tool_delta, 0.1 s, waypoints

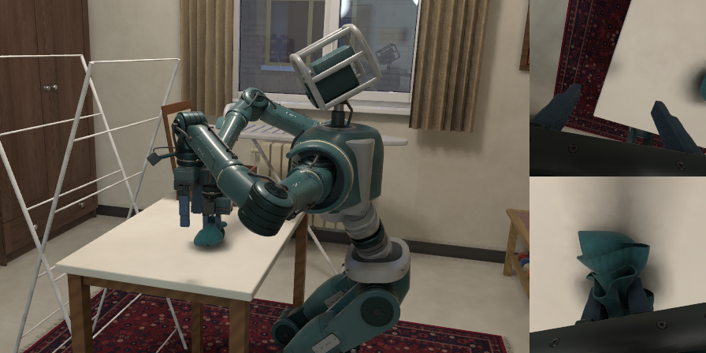R -135 530 1402, 0 100 -1, 99 0 -12, 19. L -159 386 1153, 0 100 -1, 15 1 99, 90. Base. Camera 550, 1 24 97, 100 -3 0

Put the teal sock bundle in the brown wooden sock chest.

R549494430501501500490 L500500499500500498500 B500500500
